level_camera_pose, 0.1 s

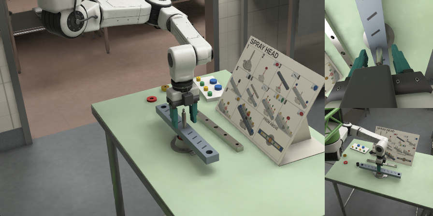R 17 841 1460, 0 100 0, -91 0 -41, 57. Base. Camera 935, -3 47 88, 100 6 0
R504710615500600500409500459057 B500500500

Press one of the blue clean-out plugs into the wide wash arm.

R505698616500600500411500455057
